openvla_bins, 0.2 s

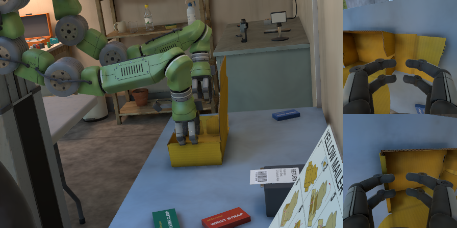R 58 76 1451, 19 83 52, 14 -55 82, 20, tips 18 -16 126, 18 19 130, -18 20 131, -18 -16 127. L 111 -30 1682, 7 100 -6, 22 4 98, 16, tips 19 18 129, 18 -14 128, -18 -14 128, -18 15 128. Base. Camera 594, -13 -94 -30

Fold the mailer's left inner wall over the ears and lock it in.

128 128 128 128 128 128 49 129 127 130 128 128 128 128 128 128 128 127 129 136 128 165 125 128 129 47 128 128 128 128 128 128 128 128 128 128 128 128 128 128 128
